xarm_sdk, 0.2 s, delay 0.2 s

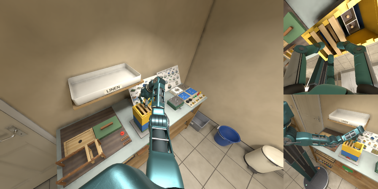R 407 484 1165, -9 2 -100, 45 -89 -6, 37, tips 0 -27 153, 23 14 152, -23 13 152. Base. Head 55 42. Camera 83 69 1741, 42 61 -67, 82 -57 0
arm.set_servo_cartesian([406.9, 484.0, 1164.7, -176.4, 4.3, 27.2])
arm.set_gripper_position(214)
arm.move_thumb(0.0, -26.9, 152.5)
arm.move_index(23.4, 13.5, 152.3)
arm.move_middle(-23.2, 13.4, 152.1)
base.move(0.0, 0.0, 0.0)
head.move(55.0, 41.9)

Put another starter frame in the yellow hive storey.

arm.set_servo_cartesian([403.7, 484.1, 1165.7, -176.5, 4.1, 27.2])
arm.set_gripper_position(213)
arm.move_thumb(0.0, -26.7, 152.2)
arm.move_index(23.9, 13.9, 152.5)
arm.move_middle(-23.0, 13.6, 152.1)
base.move(-59.4, 0.0, 0.1)
